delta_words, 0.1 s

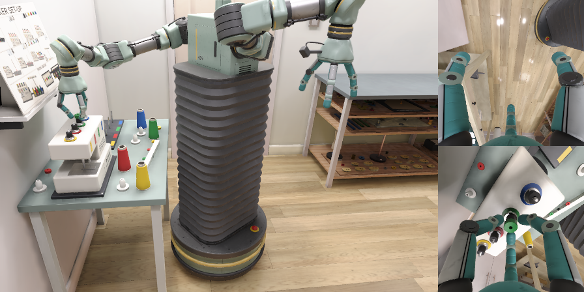R -510 444 1079, 0 100 0, 96 0 29, 30, tips 0 -23 147, 20 11 147, -20 12 146. L 311 259 836, 0 100 0, -67 0 74, 142, tips 0 82 147, 71 -41 147, -71 -41 147. Base. Camera 698, 2 46 89, 100 -3 0

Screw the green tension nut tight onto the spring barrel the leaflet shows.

R right 0 cw 1 close 11t500506500i495498500m504498500 L right 0 B500500500
